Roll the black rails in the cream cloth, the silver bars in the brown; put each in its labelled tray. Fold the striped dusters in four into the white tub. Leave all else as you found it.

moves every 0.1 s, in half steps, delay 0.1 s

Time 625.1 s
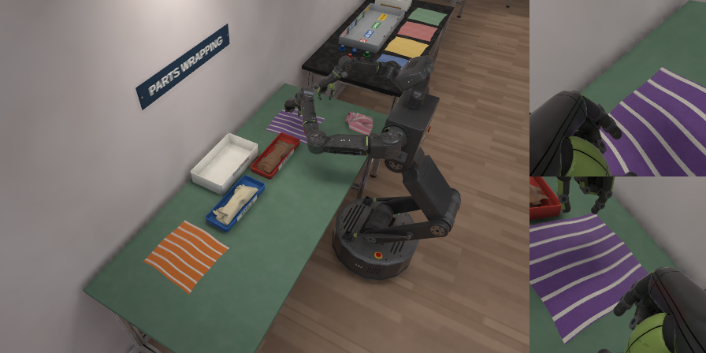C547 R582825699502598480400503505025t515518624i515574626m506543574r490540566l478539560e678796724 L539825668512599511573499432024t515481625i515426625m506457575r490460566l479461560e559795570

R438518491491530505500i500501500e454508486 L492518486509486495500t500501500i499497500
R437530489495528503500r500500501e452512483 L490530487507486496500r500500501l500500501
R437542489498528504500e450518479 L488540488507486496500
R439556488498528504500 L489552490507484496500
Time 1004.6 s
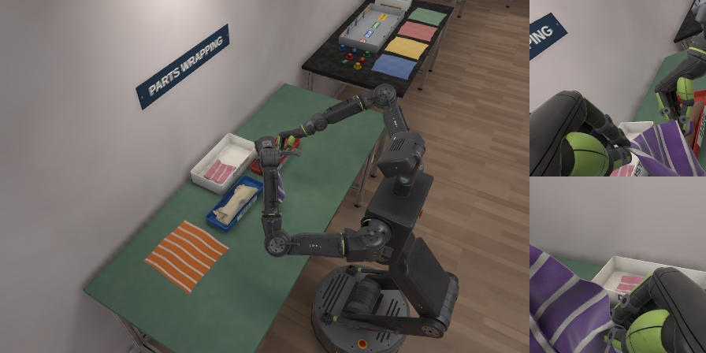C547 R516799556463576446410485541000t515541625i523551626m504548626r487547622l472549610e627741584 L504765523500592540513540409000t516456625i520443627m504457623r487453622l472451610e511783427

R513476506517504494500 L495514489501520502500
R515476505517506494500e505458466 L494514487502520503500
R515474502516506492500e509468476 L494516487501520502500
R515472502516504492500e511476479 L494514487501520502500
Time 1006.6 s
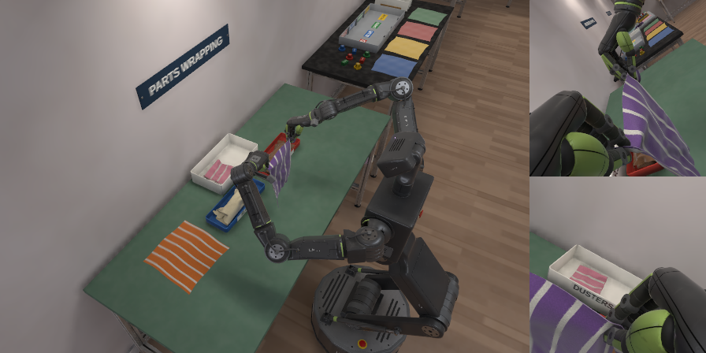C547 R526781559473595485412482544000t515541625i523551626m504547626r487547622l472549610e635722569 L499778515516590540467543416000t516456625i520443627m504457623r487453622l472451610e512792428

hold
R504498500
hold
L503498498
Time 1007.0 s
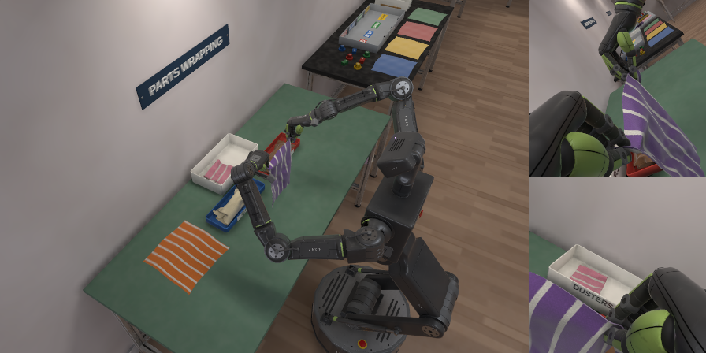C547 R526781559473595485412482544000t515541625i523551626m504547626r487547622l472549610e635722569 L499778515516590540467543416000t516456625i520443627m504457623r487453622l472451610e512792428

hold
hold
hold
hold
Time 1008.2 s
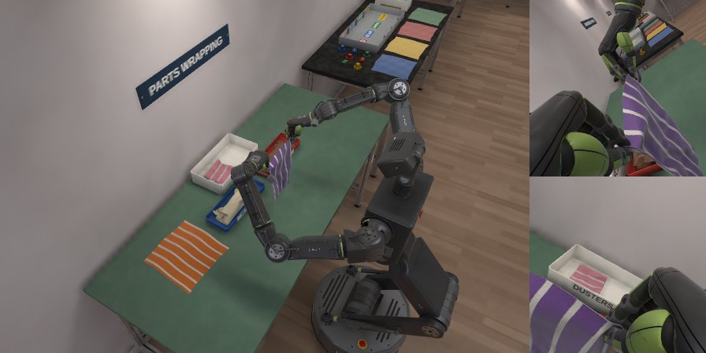C547 R526782559473595485412482544000t515541625i523551626m504547626r487547622l472549610e635729577 L499778515516590540467543416000t516456625i520443627m504457623r487453622l472451610e512792428

Re486556539
Re486556534
Re483554529
Re481554526
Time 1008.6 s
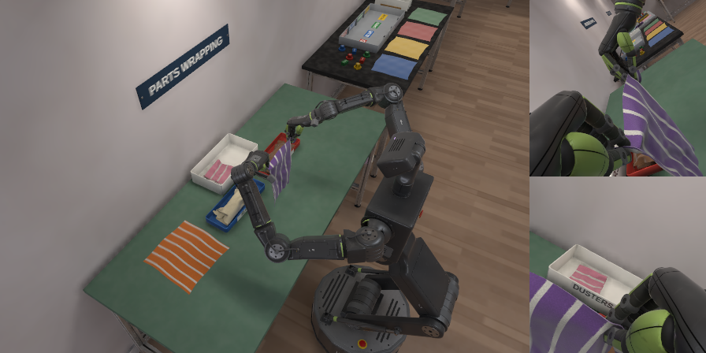C547 R526781559473595485412482544000t515541625i523551626m504547626r487547622l472549610e633741585 L500778515516591540467543416000t516456625i520443627m504457623r487453622l472451610e512792428

Re480556524
Re479556520
Re476554515
R502500496499500498500e475554513
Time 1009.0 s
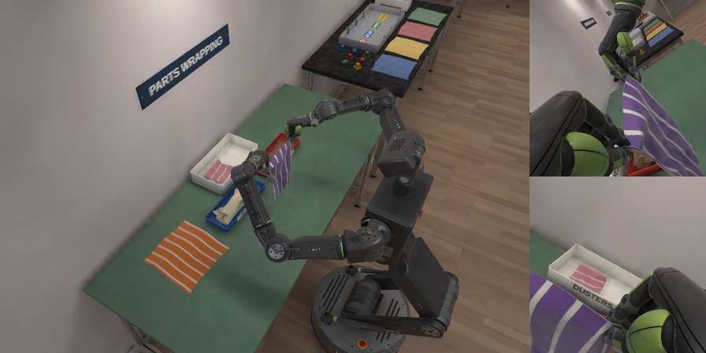C547 R526781559473595486412482544000t515541625i523551626m504547626r487547622l472549610e628756591 L500778515516591540467543416000t516456625i520443627m504457623r487453622l472451610e512792428

Re473554509
Re474556507
R502498499500498500500e472556503
Re477540500
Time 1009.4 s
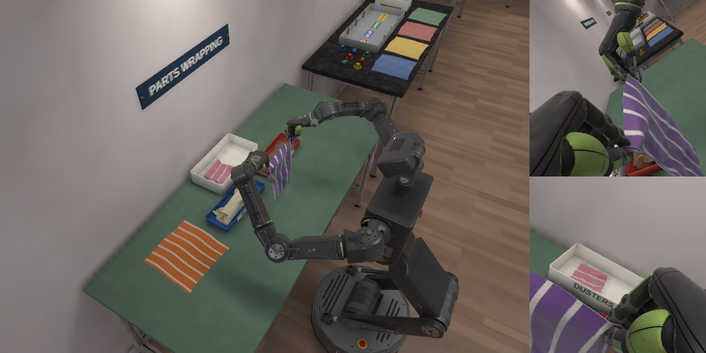C547 R527782559473595485412482544000t515541625i523551626m504547626r487547622l472549610e624765593 L499778515516591540467543416000t516456625i520443627m504457623r487453622l472451610e512792428

hold
hold
hold
hold
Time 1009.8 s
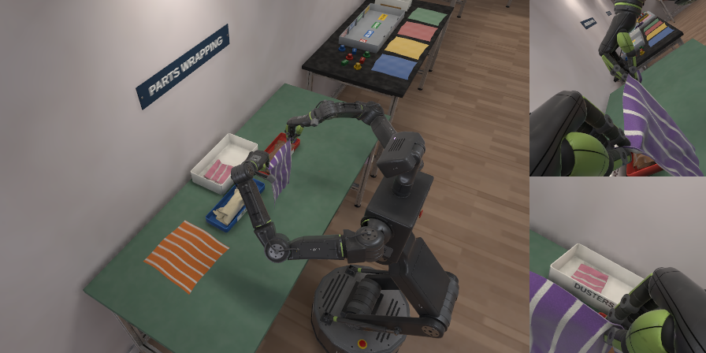C547 R526781559473595485412482544000t515541625i523551626m504547626r487547622l472549610e621771593 L500778515516590540467543416000t516456625i520443627m504457623r487453622l472451610e512792428

R495504503502502499500 L495500503498500501500
R488510507502502496500 L488504507497500502500
R483516510500502493500 L483508510497500502500
R481520511502504492500 L480512513494500501500
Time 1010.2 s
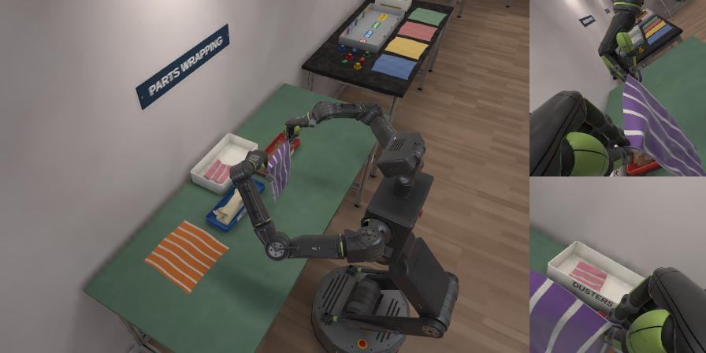C547 R525783560475596486412484545000t515541625i523551626m504547626r487547622l472549610e620771592 L498778516515591538466541415000t516456625i520443627m504457623r487453622l472451610e511792429

R483522510502504492500 L481512511492500502500
R485520507502504492500 L486512508493500504500
R491518505505504492500 L493512504495500503500
R497518502505504492500 L497514502495500503500
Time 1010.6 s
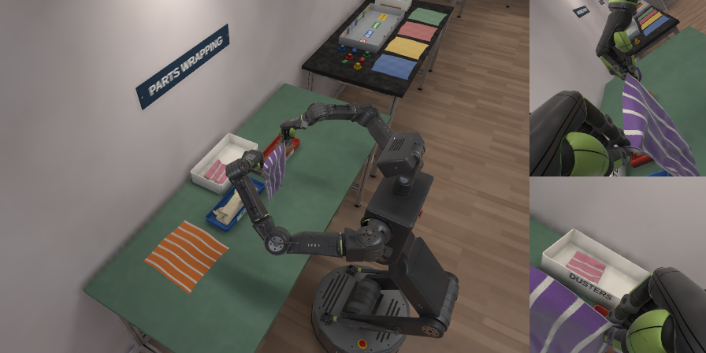C547 R521788563482598488412489547000t515541625i523551626m504547626r487547622l472549610e616771591 L493782518513593533466536413000t516456625i520443627m504457623r487453622l472451610e512789433

R499520498506502494500 L500516500
R502520496507502496500 L503518498
R504518495507502496500 L506520494
R506518494507500496500 L507518496
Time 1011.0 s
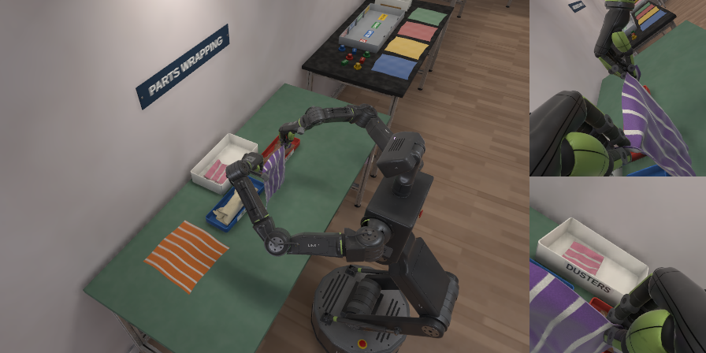C547 R521793563486599493413491548000t515541625i523551626m504547626r487547622l472549610e613772590 L493786518512594532465534413000t516456625i520443627m504457623r487453622l472451610e512791433

R507518496505500497500 L507518496
R509516495505500497500 L509518495
R512516493501500495500 L514516492
R515516491 L517516490e500512481
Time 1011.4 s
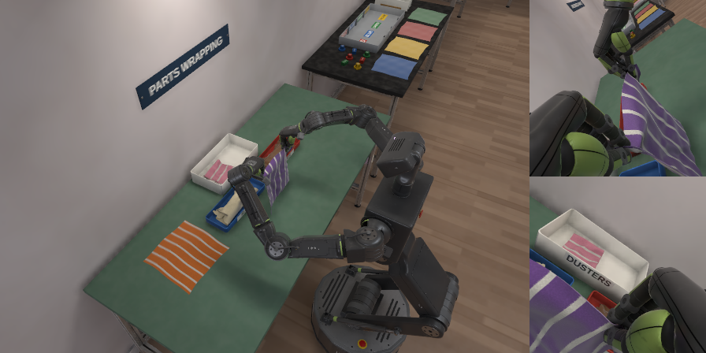C547 R522797562489599497413492548000t515541625i523551626m504547626r487547622l472549610e613773590 L494791518512594532465534413000t516456625i520443627m504457623r487453622l472451610e512795431

R517516490498500497500 L519514489
R519516489497500495500 L520516487
R520516490 L520516487
R520518490498500497500 L519518489
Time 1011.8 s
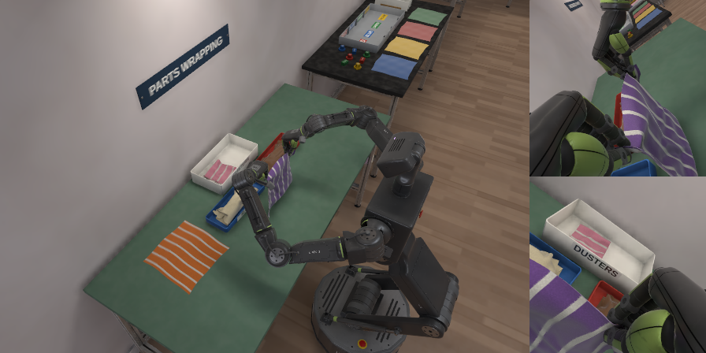C547 R526802560492600495412496548000t515541625i523551626m504547626r487547622l472549610e614774590 L498795515512594532465534413000t516456625i520443627m504457623r487453622l472451610e512798426

R519518489498500497500 L519518489
R519518489498500497500 L519518489
R519520489 L520518487
R519520489499500498500 L520518487
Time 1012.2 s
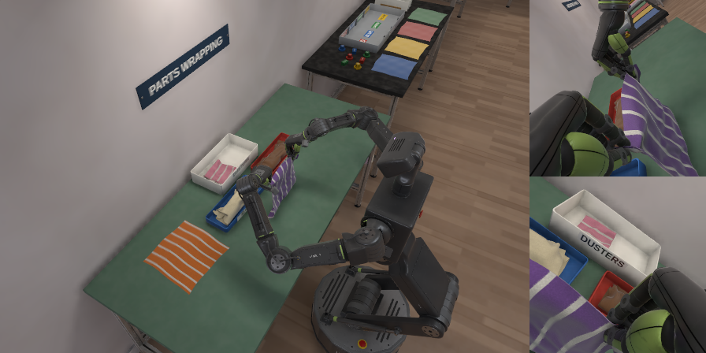C547 R529806557494600493412498548000t515541625i523551626m504547626r487547622l472549610e615776591 L502799513512594532465534413000t516456625i520443627m504457623r487453622l472451610e513802422

R519520489499500498500 L520520487
R520520487499500498500e509500504 L520520487
R520520487e509500504 L520520487497502499500
R520520487e510510505 L523520488496502500500
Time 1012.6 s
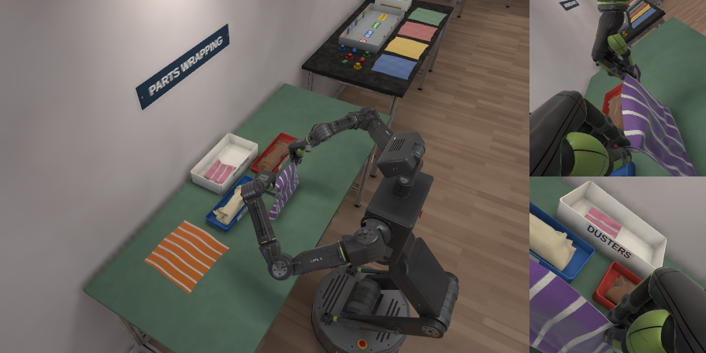C547 R533811555495600493412499548000t515541625i523551626m504547626r487547622l472549610e617778592 L506804510512594532465534413000t516456625i520443627m504457623r487453622l472451610e515806417

R523522488 L523522488494500501500
R523522488 L522520486495500503500
R522522486 L522520486497500502500
R522524486 L522522486496500500500
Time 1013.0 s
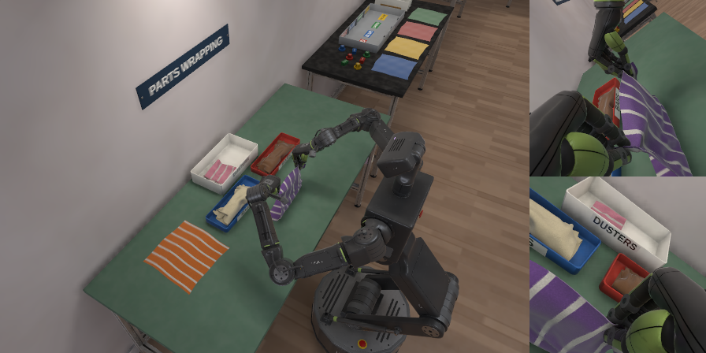C547 R538816552495600493412499548000t515541625i523551626m504547626r487547622l472549610e620780593 L511809507511595528464530412000t516456625i520443627m504457623r487453622l472451610e516808413

R522524486 L522522486494500501500
R520522487 L523522488495500503500
R517516490 L520518490497500502500
R515510493 L514512492
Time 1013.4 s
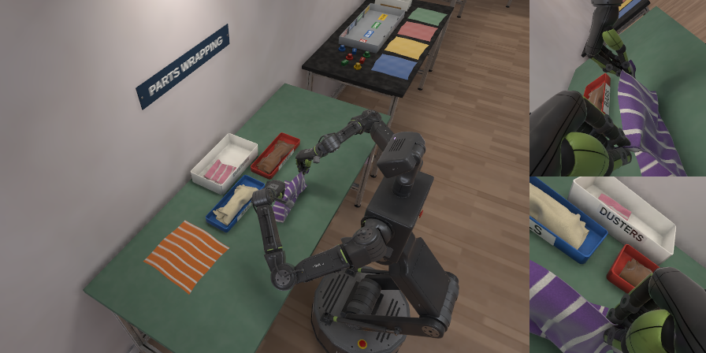C547 R542822549495600493412499548000t515541625i523551626m504547626r487547622l472549610e621783594 L515815505510596525464527410000t516456625i520443627m504457623r487453622l472451610e517810410

R507506496
hold
R502498499
hold
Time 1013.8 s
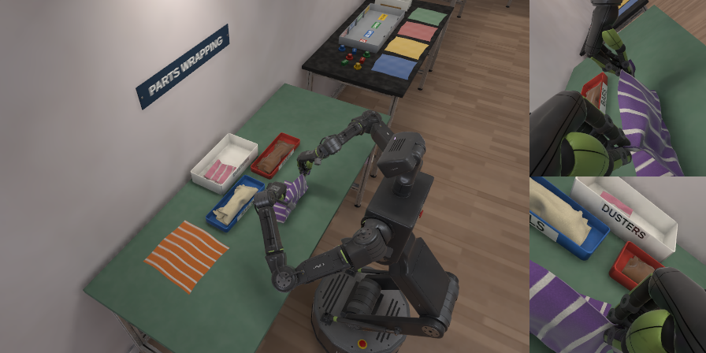C547 R543823548495600493412499548000t515541625i523551626m504547626r487547622l472549610e622784594 L516816504510596524465526410000t516456625i520443627m504457623r487453622l472451610e518811408

hold
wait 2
R499502503 L500504500
R498508504501500502500 L497510502
R494514506502500503500 L494514506498500501500
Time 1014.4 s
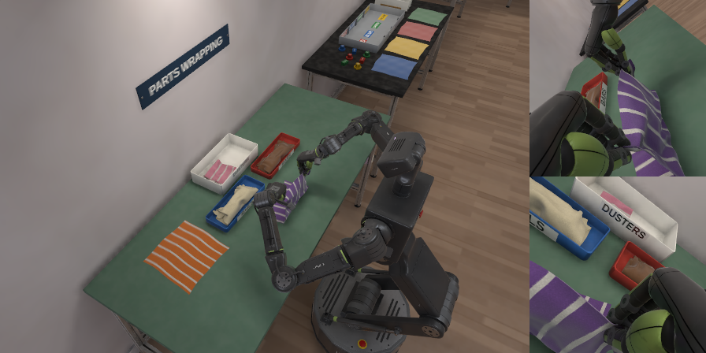C547 R543823549495600493412499548000t515541625i523551626m504547626r487547622l472549610e622784594 L516816504510596524464526410000t516456625i520443627m504457623r487453622l472451610e518811408

R493518507502500503500 L491518508
R493518507502500503500 L490518506
R493518507503500505500 L490518506
R491516508503500505500 L490518506
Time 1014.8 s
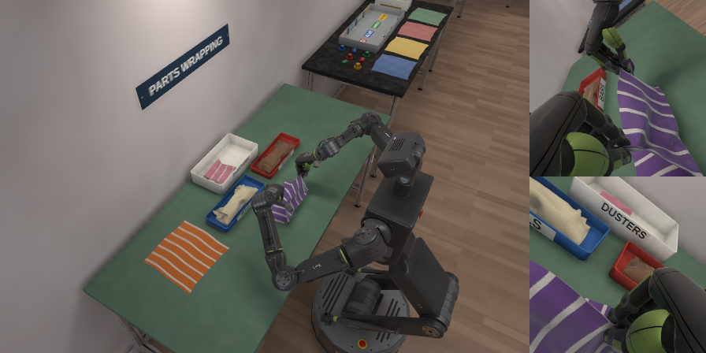C547 R541828550493600494412496548000t515541625i523551626m504547626r487547622l472549610e622786594 L514821506510597524464526410000t516456625i520443627m504457623r487453622l472451610e518813410

R491516508503500505500 L490518506
R490516506503500505500 L490518506
R490516506503500505500 L488518507
R490516506503500505500 L488518507
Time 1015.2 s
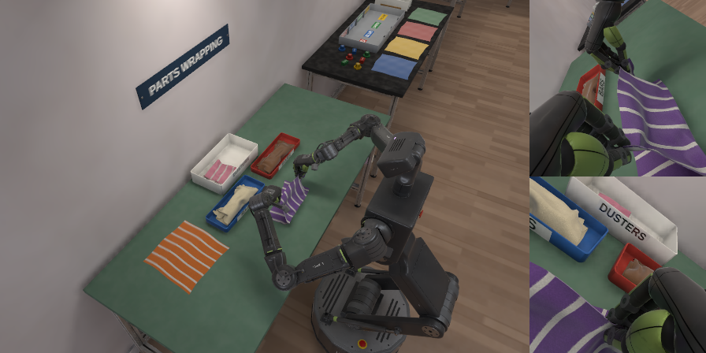C547 R538832552489599497413492548000t515541625i523551626m504547626r487547622l472549610e622789594 L511825508510597524464526410000t516456625i520443627m504457623r487453622l472451610e519814411

R489516509503500505500 L488518507
R489516509503500505500 L488516507
R488516507504500507500 L488516507
R488516507502500508500e499506498 L488516507
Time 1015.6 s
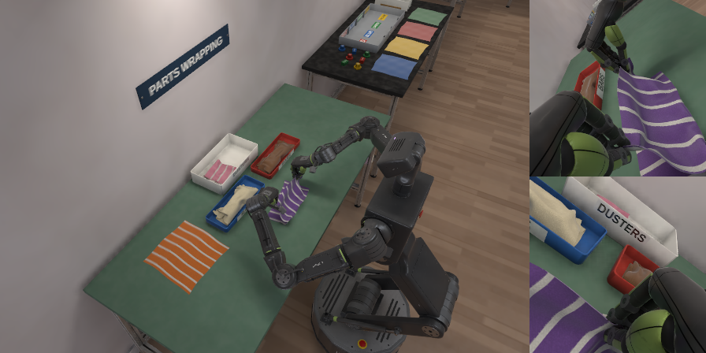C547 R535836554485599499413488548000t515541625i523551626m504547626r487547622l472549610e622792594 L508830510510597524464526410000t516456625i520443627m504457623r487453622l472451610e519816413

R489514509501500506500 L488516507
R491508508502500503500 L490512506
R495506503502500503500 L493506504
R498502501
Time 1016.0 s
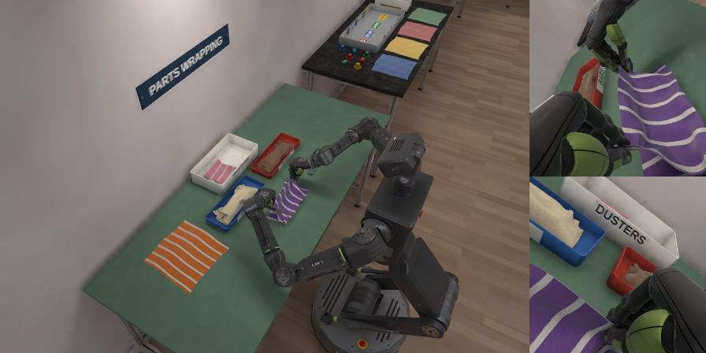C547 R532839556482598500413484547000t515541625i523551626m504547626r487547622l472549610e622793594 L505833511510597524464526410000t516456625i520443627m504457623r487453622l472451610e519817415

hold
L501498497
hold
hold
hold
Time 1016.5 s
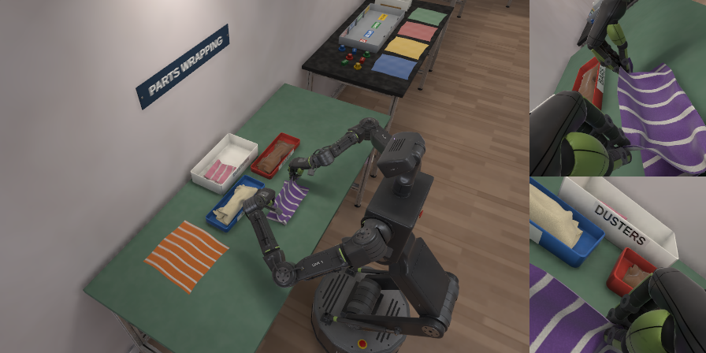C547 R532839556481598501414483547000t515541625i523551626m504547626r487547622l472549610e622794593 L505833511509597524464526410000t516456625i520443627m504457623r487453622l472451610e519817415

R500500500501500502500 L502502499
R497504499504498502500 L499506498498500501500
R495508499505498504500 L498510497
R493510497505498504500 L498512497497500502500
R493510497505496504500 L498516497
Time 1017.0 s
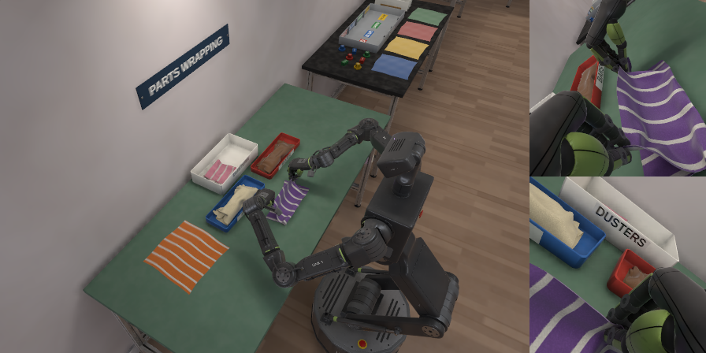C547 R531840556479598502414480546000t515541625i523551626m504547626r487547622l472549610e622795593 L504835511509597523464525410000t516456625i520443627m504457623r487453622l472451610e520818415

R495510499506496506500 L498516497497502502500
R495512499504498507500 L498516497
R495512499504498507500 L498514497497500502500
R496510498506498506500 L500514496
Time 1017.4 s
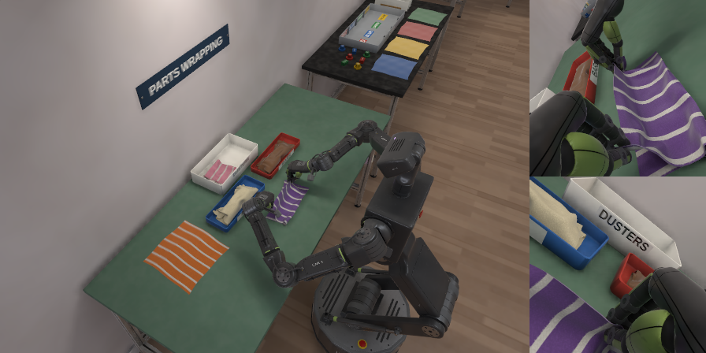C547 R529843556475597505413476543000t515541625i523551626m504547626r487547622l472549610e621797593 L503839511508597521463522410000t516456625i520443627m504457623r487453622l472451610e520818416

R495510496506498506500 L501514497498500501500
R495510496504498507500 L498514497498500501500
R496512498503498505500 L498514497498500501500e499496498
R498512497503498505500 L501514497498500501500
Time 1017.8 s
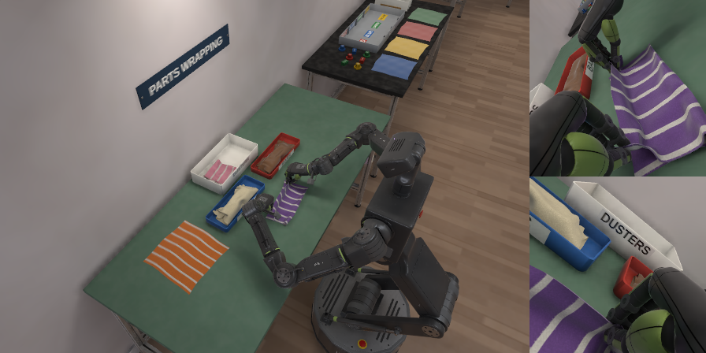C547 R528846555471595509414470541000t515541625i523551626m504547626r487547622l472549610e621800592 L502843510507598519463520409000t516456625i520443627m504457623r487453622l472451610e520819416

R498510497504498507500 L501514497497500502500
R499510498504498507500 L501516497
R499510498503498505500 L501514497498500501500
R499510498503498505500 L501512497
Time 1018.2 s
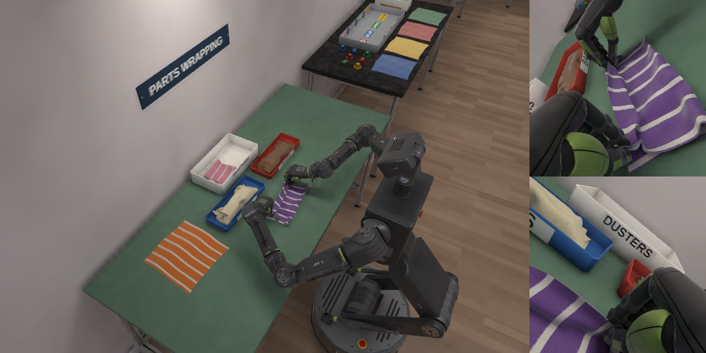C547 R527849555467594511415465539000t515541625i523551626m504547626r487547622l472549610e621803591 L502846510506598517463518409000t516456625i520443627m504457623r487453622l472451610e521819415

R499506498 L501508497
hold
hold
hold
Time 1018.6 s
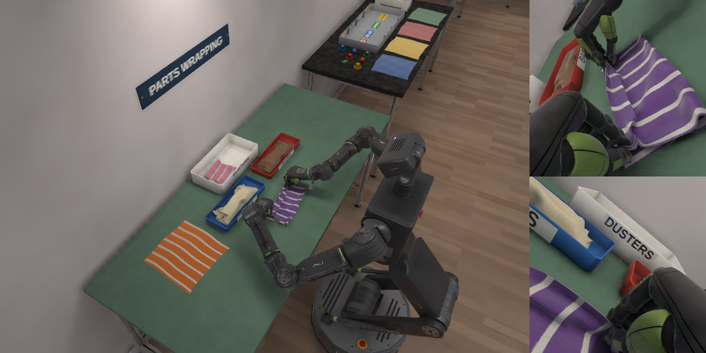C547 R526850554465593512415463537000t515541625i523551626m504547626r487547622l472549610e621804591 L502848509506598517463518409000t516456625i520443627m504457623r487453622l472451610e521820415

R500500500t501516494i497491497m500497498r500503500l500502500 Lt501485494i500514495m500499500r500499500l500498500
R498500501t501502498i498502500m500508500r499512501l498509501 L500498500497500499500t500498498i500504498m500490502r500492500l499491501
R497498502t500487499i500515500m500516500r500520501l499520500 Lt499513500i500493499m499481502r499484500l499482500
R497498502t500482499i499515499m501519500r500521500l500519500 Lt499519500i500489498m500481502r500482500l500482500
R497496502t500481500i499519498m500515500r501514499 Lt499520500i500488498m500485500r501488500
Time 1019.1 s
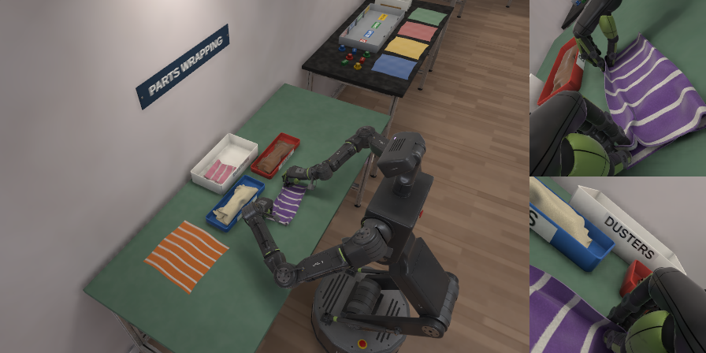C547 R525850555465593512415463538006t515536624i522557627m504558625r487561623l471562610e621804591 L502849509507599516463517408003t516461624i521441626m503445625r487442622l471439610e521820416

R497494502i499511499m500510500l501508499 L503496501t500511500i500493499m501491500r501493500l501494499
R497496502t500490501i500505500l501505499 L502496503t500503500i500498500
R494498501t500492501r500501500
R492498502t500493501 L501496502
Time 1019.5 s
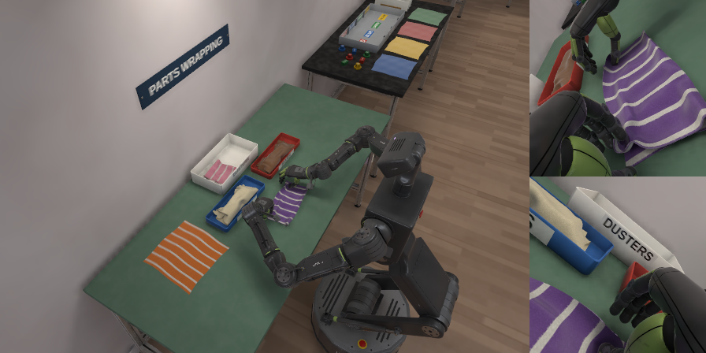C547 R524850555465593512415463538032t515524624i521571625m504571625r488571622l472573609e621804591 L502848510507599516463517408028t515475624i521431625m504433625r488432622l472430609e521820416

R492498502 L501496502i500501500
R490498504 L502494503
R490498506501500502500t500498501 L502492503
R491498505t500499501 L502490503
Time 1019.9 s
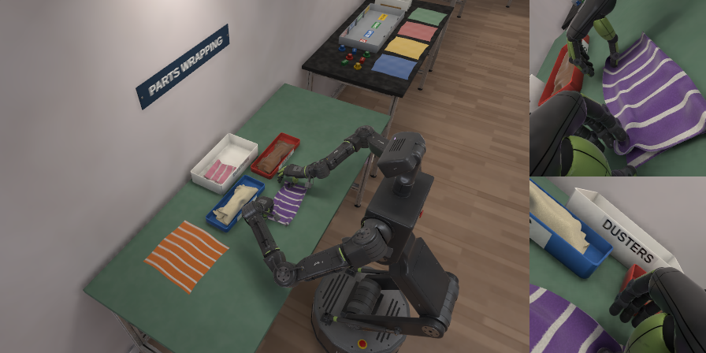C547 R522849556465593512415463538037t515519624i521571625m504571625r488571622l472574609e619803590 L502848510507599516463517408027t515474624i521432625m504432625r488432622l472430609e520819416

R493496504t500500501 L502488503
R495492503499496498500t500501500e494484501 L501486502
R498484504499494494500t500502500 L500482500498500501500
R501472506496494490500t500503499 L500476496498502501500
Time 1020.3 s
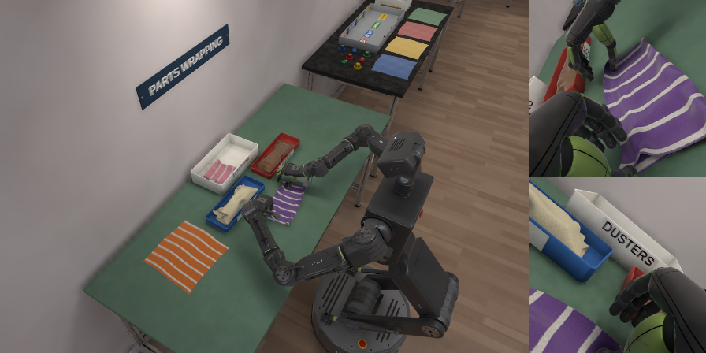C547 R520848557466593511414464536036t515519625i521571625m504571625r488571622l472574609e619802590 L502845511507599515463517408027t515474624i521432625m504432625r488432622l472430609e520819417

R505464509495492489500 L500468493498502501500
R507454512495492489500 L498460489498502501500
R508444514495492489500t500501500 L497454488498502501500
R509438515495490489500 L496450486498502501500
